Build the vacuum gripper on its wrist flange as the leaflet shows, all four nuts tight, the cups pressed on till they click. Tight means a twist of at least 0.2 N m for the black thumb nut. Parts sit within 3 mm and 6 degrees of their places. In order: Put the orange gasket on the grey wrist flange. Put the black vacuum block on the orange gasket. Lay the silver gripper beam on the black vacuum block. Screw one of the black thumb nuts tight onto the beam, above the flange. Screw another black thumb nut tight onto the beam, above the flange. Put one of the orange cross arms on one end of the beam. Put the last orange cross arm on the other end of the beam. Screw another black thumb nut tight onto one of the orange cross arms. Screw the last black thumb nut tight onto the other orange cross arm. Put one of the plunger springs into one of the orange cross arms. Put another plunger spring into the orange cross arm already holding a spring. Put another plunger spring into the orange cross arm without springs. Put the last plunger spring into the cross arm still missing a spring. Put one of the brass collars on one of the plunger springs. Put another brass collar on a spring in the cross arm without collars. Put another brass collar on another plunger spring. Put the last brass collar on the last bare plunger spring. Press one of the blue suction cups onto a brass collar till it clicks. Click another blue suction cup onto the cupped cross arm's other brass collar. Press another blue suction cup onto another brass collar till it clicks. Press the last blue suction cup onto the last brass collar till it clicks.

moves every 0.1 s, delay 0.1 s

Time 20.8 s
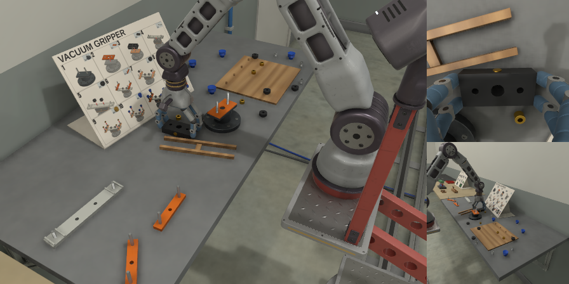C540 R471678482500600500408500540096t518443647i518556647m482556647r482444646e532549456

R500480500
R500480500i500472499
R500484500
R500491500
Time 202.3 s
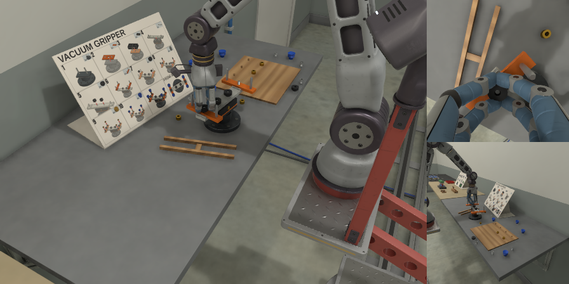C540 R492656477500600500485500599000t519494645i518504644m482510647r482497644e558534446

R499499499500454500500t499495501i500511502r500488503
R500494500500462500500t500499500i500510502m500501500r500489502
R500487500500469500500t500501500i500504501r500492501
R500489500500462500500i500499500r500501500
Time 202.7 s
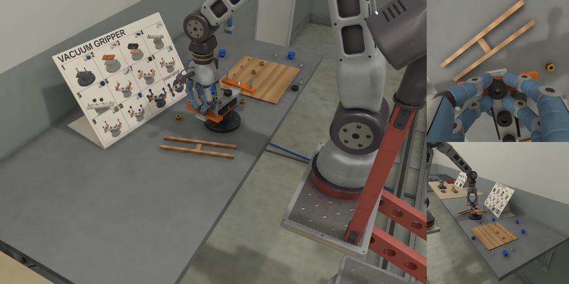C540 R492654477500600500426500568013t518486646i518516647m482512647r482484647e559534446

R500496500500450500500i500497499
R500499500500444500500r500505499
R500501500500444500500i500498500
R500509500500455500500
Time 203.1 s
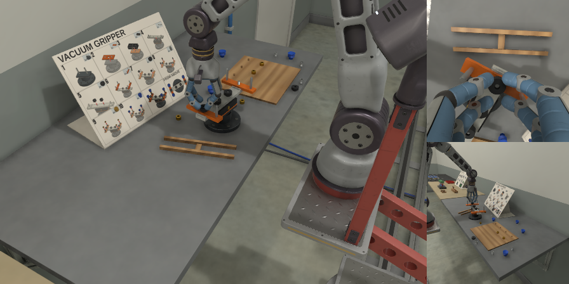C540 R491652477500600500401500513010t518487646i518514646m482512647r482486647e561533445

R501515500500470500500r500501500
R500512500500485500500
R500504500
hold
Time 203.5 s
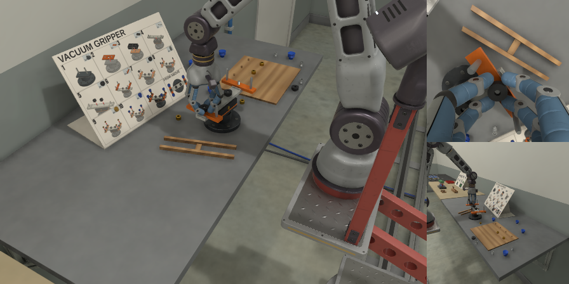C540 R492656477500600500406500465009t518487646i518513647m482512647r482487646e559534446

R500499500500500500500
hold
R500500500t500501500i500498500m500498500r500501500
Rt500504500i500495500m500495500r500505500
R500500500500502500500i500495500
R500500500500504500500t500504500i500495500m500495500r500505500
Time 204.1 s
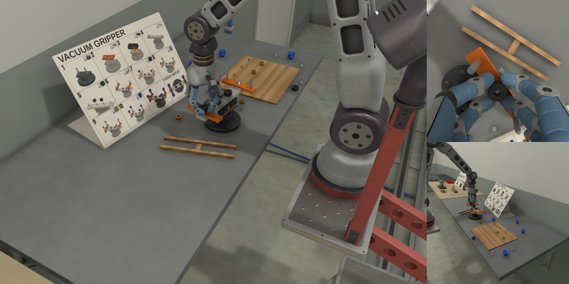C540 R492656477500600500406500465008t518488646i518512647m482512647r482488646e559534446

R500500500500510500500t500499500i500495500m500495500r500505500
R500500500500525500500t500505498i500493497m500493497r500507497
R500500500500541500500t500514494i500480490m500480490r500519490
R500500500500550500500t500522489i500472482m500471481r500529482
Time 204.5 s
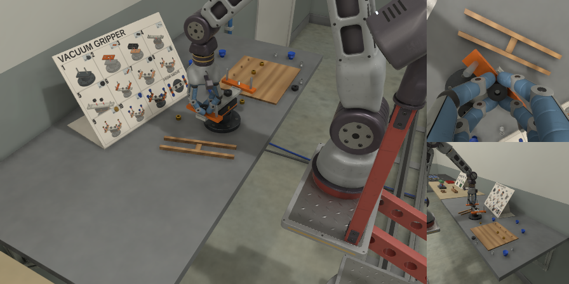C540 R492656477500600500402500483000t518490647i518506647m482507647r482493647e559534446

R500500500500551500500t500522488i500472481m500469480r500529481
R500500500500552500500i500472481
R500499500500552500500i500475483r500528482
R500499499500552500500r500525484
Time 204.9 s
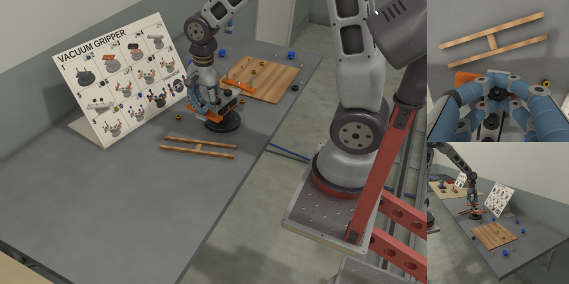C540 R492656477500600500415500553000t519494646i518500643m482505646r482499644e558534446

R500499499500548500500i500477485
R500499500500531500500
hold
hold
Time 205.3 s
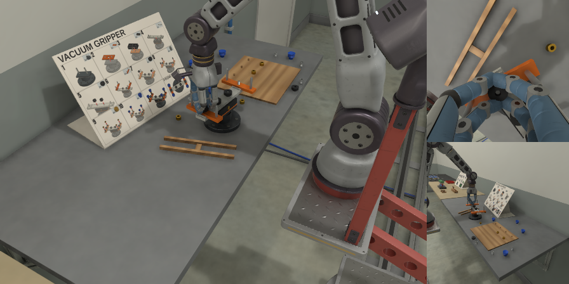C540 R492656477500600500462500593000t519491647i518499643m482508647r482500643e558534446

hold
R500499499500513500500
R500499499500524500500
R499499500500519500500t500524486m500467479
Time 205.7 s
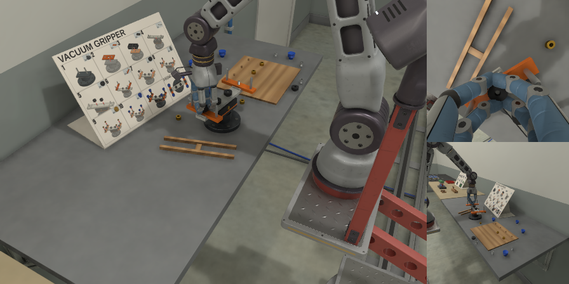C540 R492656477500600500465500594000t519491647i518499643m482509647r482500643e558534446

hold
hold
hold
R499499500500513501500m500465478
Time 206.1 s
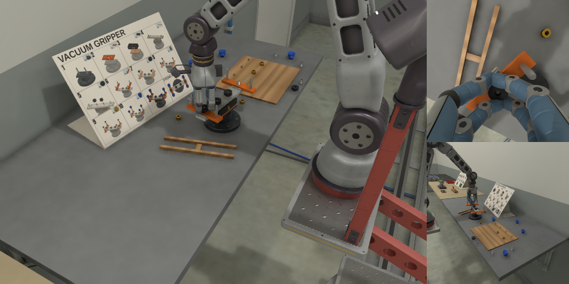C540 R492656477501600500486500599000t519490647i518498643m482509648r482502643e558534446

R499499500500524501500
R500499500500519500500
hold
hold
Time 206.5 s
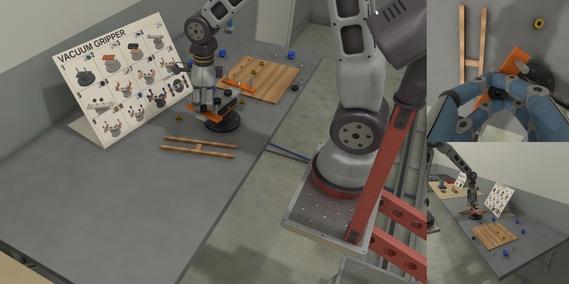C540 R492656477500600500508500600000t519490647i518498643m482510648r482502643e559534446

hold
R499500500500513500500
R499500500500524500500
R499500500500519500500
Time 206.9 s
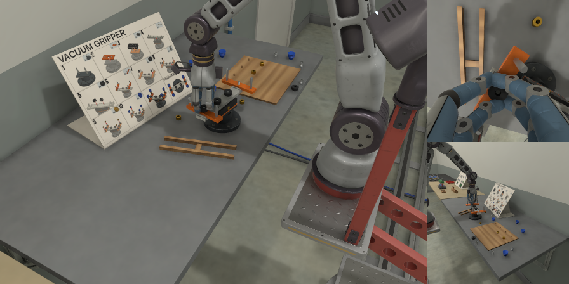C540 R492656477500600500510500600000t519490647i518498643m482510648r482502643e558534446

Rr500521486
R500500500500503500500
hold
hold
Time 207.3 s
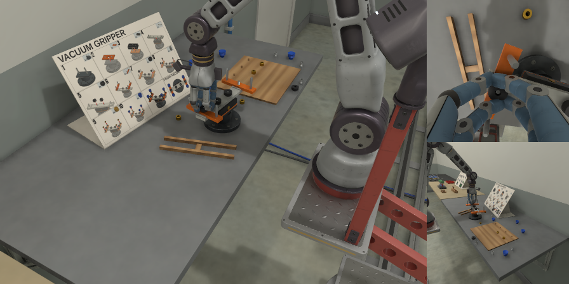C540 R492656477500600500530500595000t519490647i518498643m482510648r482503642e558534446

R499500500500490500500i500479486m500465478r500520486
R499500500500478500500t500516491i500489492m500475485r500510492
R500499500500474500500t500498497i500510501m500498495r500489501
R500498500500475500500t500485500i500525504m500514499r500475504
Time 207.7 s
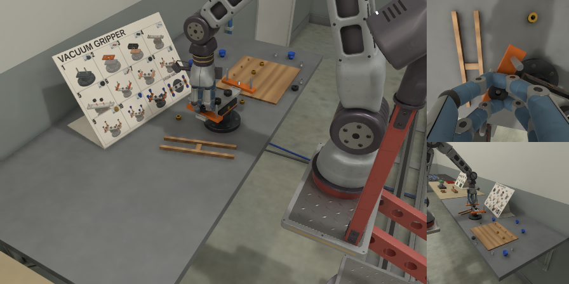C540 R492656477500600500515500599000t519490647i518499643m482510648r482501643e558534446

R500495500500481500500t500484501i500526504m500517500r500474505
R499490500500488500500i500529504m500515501r500472504
R500487500500493500500i500513501r500487501
R500484500500496500500i500503500r500497500
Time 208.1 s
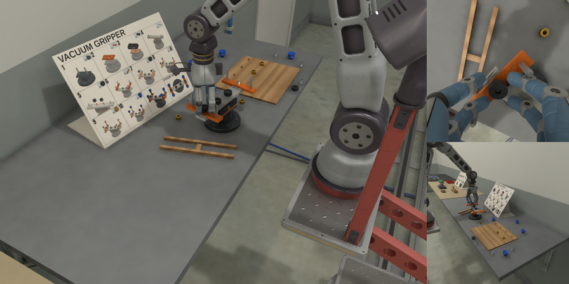C540 R492654477500600500487500599032t519475647i518524647m482523647r482477647e560534445

R500483500i500498500
R501484501
R507485505500498500500
R515487511500496500500i500499500r500501500
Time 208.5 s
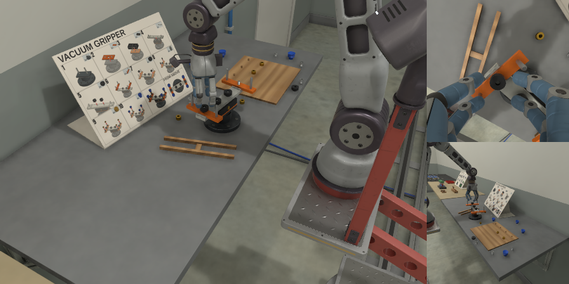C540 R492647477500600500483500599037t519474647i518527647m482526647r482473647e563533444

R528492523500492500500
R539497533500488500500
R547499538500486499500
R549500539500485499500
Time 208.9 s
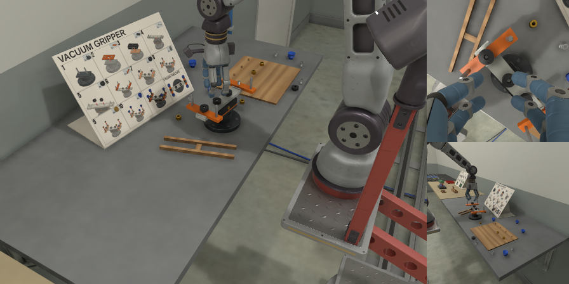C540 R500644484499600500474500597036t519474647i518526647m482526647r482474647e571531443

R549502540500485499500
R549504540501485499500
R549507540501485499500
R549509540501485499500
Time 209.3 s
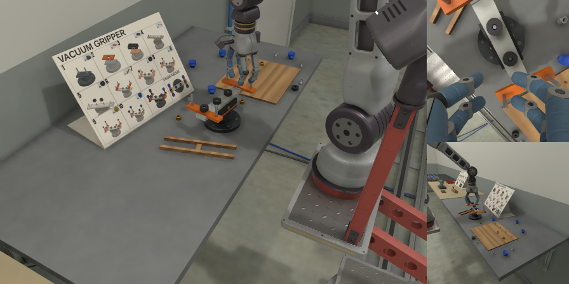C540 R523644503500600499452500588036t519474647i518526647m482526647r482474647e577530445

R548512540500485499500
R548515539500485499500
R548518539501485500500
R547520539501484500500
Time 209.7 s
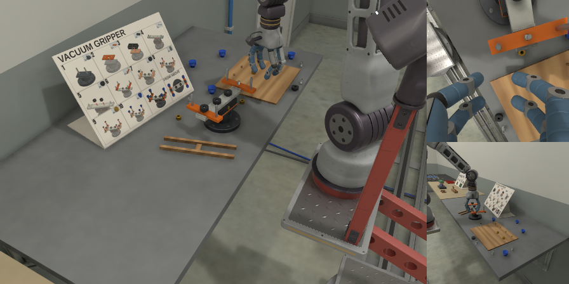C540 R540648517500600499436501577036t519474647i518526647m482526647r482474647e579531452

R547521538501484499500
R546522538501485499500
R544524536501486499500
R539526533501486499500
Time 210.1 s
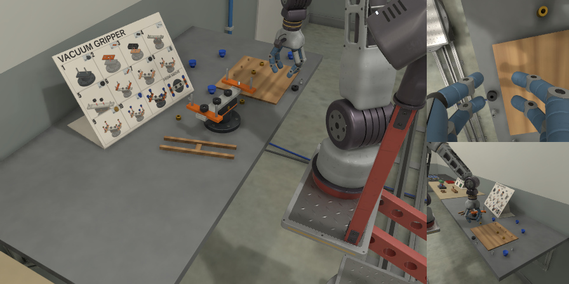C540 R563657535499600499419499558036t519474647i518526647m482526647r482474647e581535465

R526526522501491499500
R513524511
R504516504
hold
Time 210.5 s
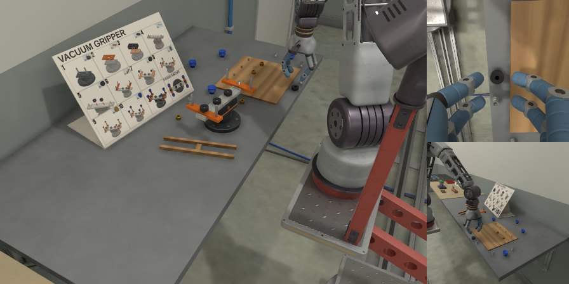C540 R574668545499600500412500547036t519474647i518526647m482526647r482474647e583540478

hold
hold
R500508500t500505499i500496500m500497500r500503500
R500515500t500506499i500495500m500495500r500505500
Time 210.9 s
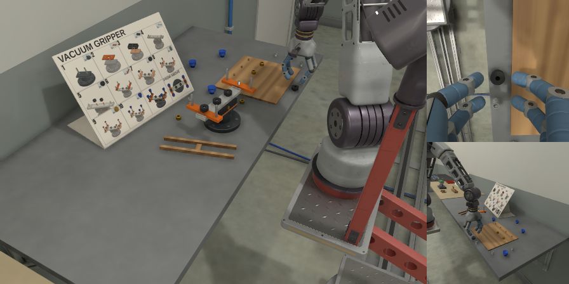C540 R574669546500600500412500547036t519474647i518526647m482526647r482474647e583540479

R500519500t500506500i500495500r500505500
R500517499t500505500i500495500m500495500r500505500
R499515500t500505500i500495500m500495500r500505500
R500512500t500505500i500495500m500495500r500505500
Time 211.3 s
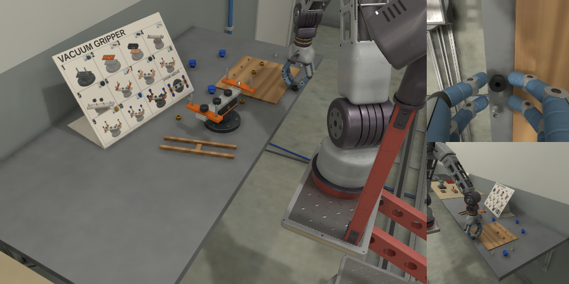C540 R574676545500600500412500548024t519481647i518521647m482521647r482479647e583543483

R500510500t500505500i500495500m500495500r500505500
R500506499t500505500i500495500m500495500r500505500
Rt500505500i500495500m500495500r500505500
R500501500t500505500i500495500m500495500r500505500
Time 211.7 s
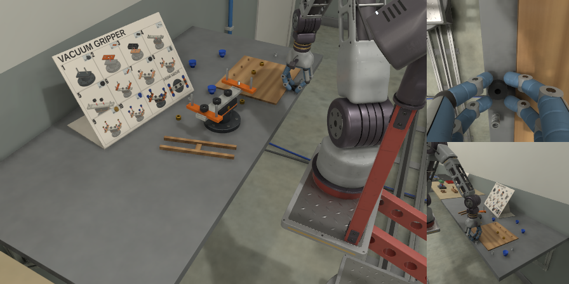C540 R574680545500600500412500548012t519487647i518515647m482516647r482485647e582544486

Rt500505500i500495500m500495500r500505500
Rt499505500i500495500m500495500r500505500
Rt499504500i500495500m500495500r500505500
Ri500494500m500499500r500506500
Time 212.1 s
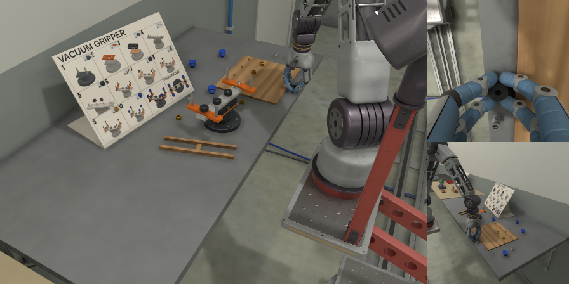C540 R574681545500600500412500548002t519492647i518510647m482511647r482489647e582544486

Rt500503499i500495498m500495498r500505498
Rt500508496i500489495m500488495r500511495
R500499500t500513494i500483491m500482492r500516492
R500496500t500513494i500482491m500482492r500516492
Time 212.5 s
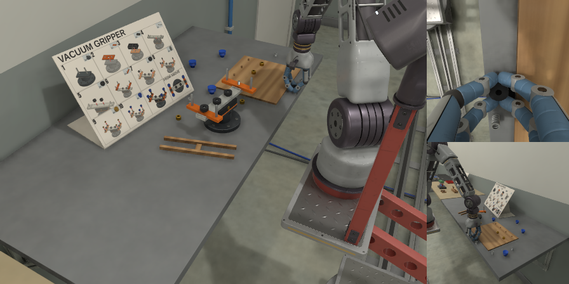C540 R574681545500600500412500548000t518494647i518507647m482509647r482493647e582544486

R500492500m500486493
R500488500
R500483500
R500480500m500487494
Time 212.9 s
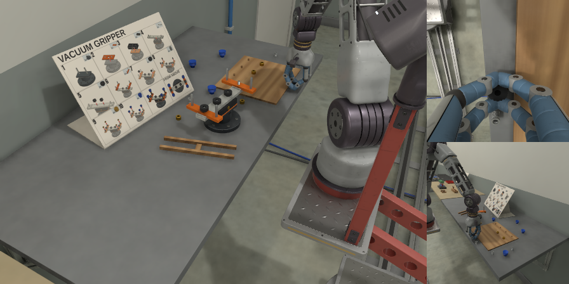C540 R574678545500600500412500548000t519498646i518504646m482503645r482497645e582543484

R500482500
R500485500
R500491500i500486493m500488494
Rt499509495m500489494
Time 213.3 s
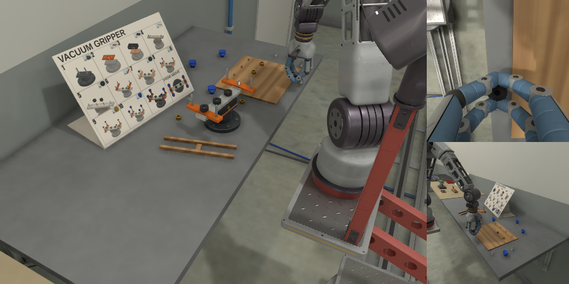C540 R574671545500600500412500548000t519498646i518504646m482502645r482496645e583540479

hold
Rm500488493
R499500500500498500500t499510495i500485492m500487493r500514493
R493494497500492500500
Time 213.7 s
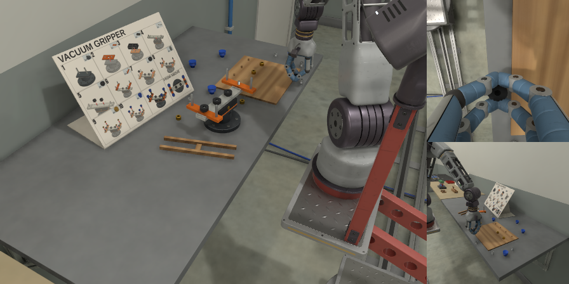C540 R574669545500600500412500548000t519498646i518504646m482503645r482497645e583540479

R484487492500483500500
R473479486500471500500
R463473482500461500500
R456470479499455500500
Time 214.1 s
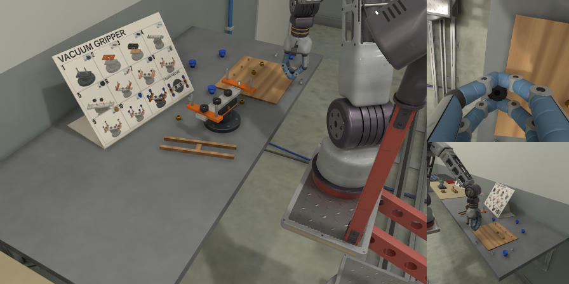C540 R570666543500600500405500531000t519497646i518504645m482502645r482496646e581538473

R452471477499451500500
R450474476500450500500i500486493
R449477475500449500500
R448481475499449500500
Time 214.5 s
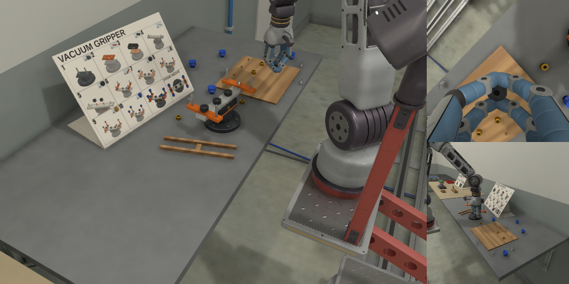C540 R551653534500600500406500465000t519497646i518503645m482502644r482496646e577534461

R447485474499450500500
R448490474499452501500
R451493476499456501500
R462497481499465501500
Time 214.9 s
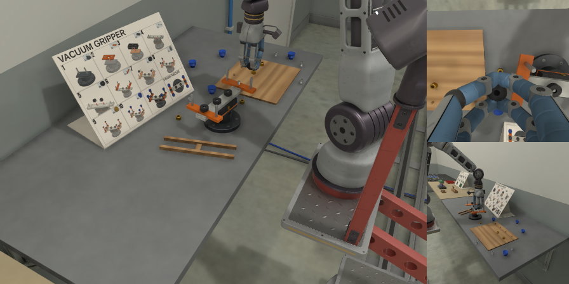C540 R526645521501600500462500407000t519497646i518504645m482502644r482495646e572533455

R473499487500476501500
R487500494500488501500
hold
R500500500
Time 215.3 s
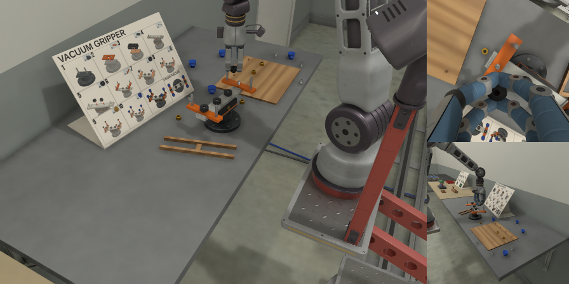C540 R514644515500600500499500400000t519497646i518504646m482502644r482495646e568533455

hold
R501501500
R505506500
R509511500
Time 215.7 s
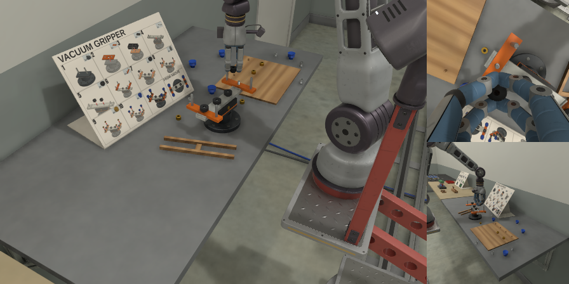C540 R514645515500600500499500400000t519497646i518504646m482502644r482495646e569533455

R512513499
R512513499
R507511500
R502510500
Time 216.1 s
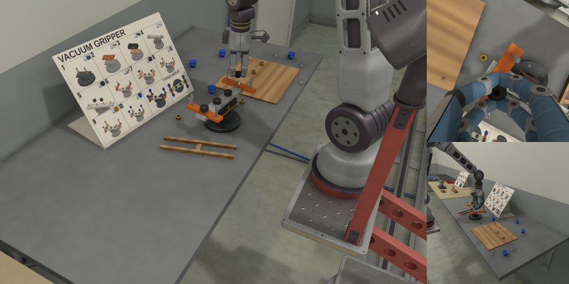C540 R519650515500600500499500400000t519497646i518504646m482502644r482495646e569533455

R500508500
R500507500
R500506500
R500506500
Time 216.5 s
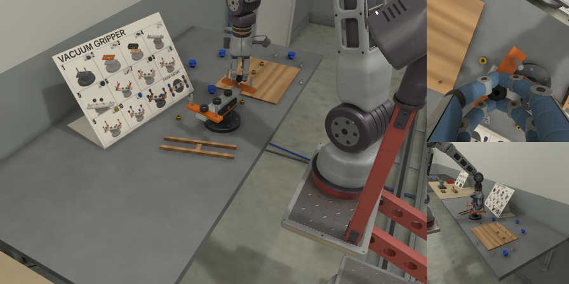C540 R519653515500600500499500400000t519497646i518504646m482502644r482495646e568534457

R500504500
hold
hold
R500500500500523500500t499513492i500480489m500484491r500520488
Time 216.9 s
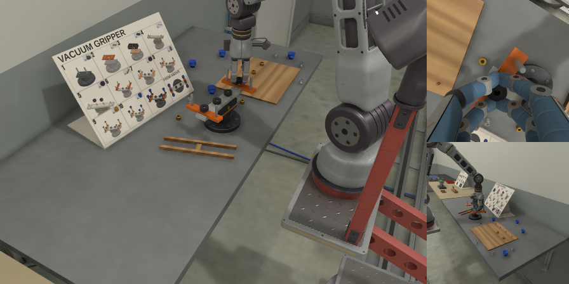C540 R519655515500600500499500400000t519498646i518504646m482502644r482495646e567534458

R500500500500546500500t499514492i500479488m500483490r500522487
R500501501500555500500m500482490r500521488
R500500501500556500500
R500500501500557500500
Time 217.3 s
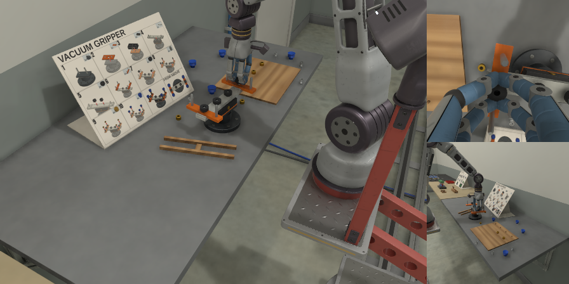C540 R519655515500600500458500409000t519497646i518504645m482502644r482496646e567534458

R500500501500557500500
R500500500500557500500
R500500500500556500500
R500500500500556500500
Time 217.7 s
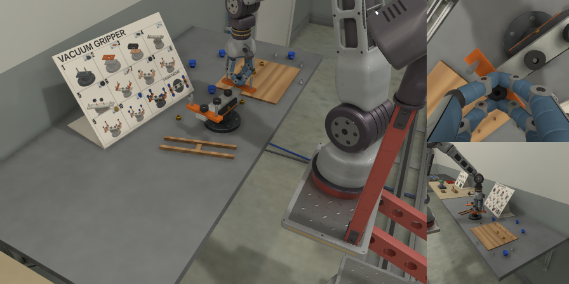C540 R519655515500600500402500479000t520497646i518504645m482502644r482496646e567534458

R500500500500557501500
R500500500500557501500
R500500500500557500500
R500500500500556500500
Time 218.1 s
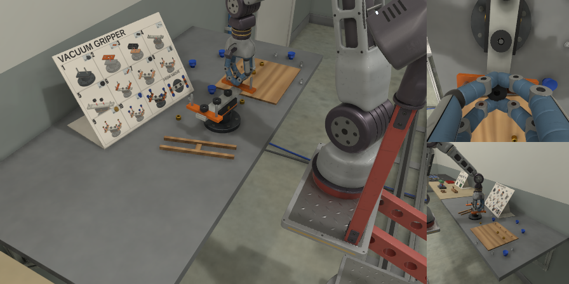C540 R519655515500600500418500558000t520497646i518504645m482502644r482496646e567534458

R500500499500556500500
R500500499500557500500
R500500500500557500500
R499500500500557500500
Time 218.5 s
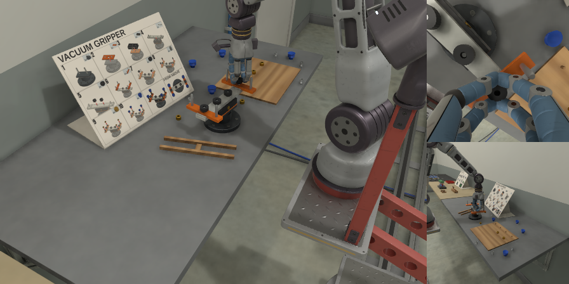C540 R520655515500600500487500599000t520497646i518504645m482502644r482495646e567535458

R499500500500557500500
R499499500500556500500
R499499500501556500500
R499500500501557500500
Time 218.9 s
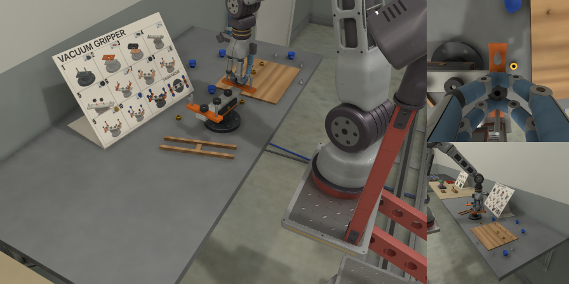C540 R520655515500600499564500577000t520497646i518504645m482502645r482496646e567535458

R499499500500557500500
R499499500500556500500
R499500500500556500500
R499499500501557500500
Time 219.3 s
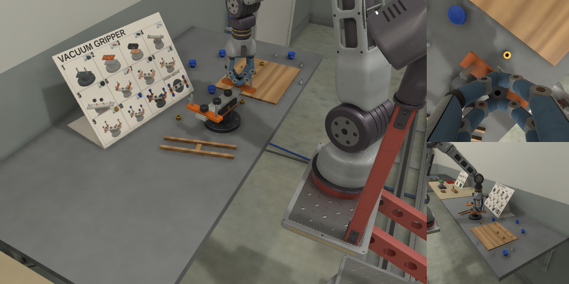C540 R520655515500600499599500515000t520498646i518504645m482502645r482496646e567535458

R499499501501553500500
R499499501500534500500
hold
hold
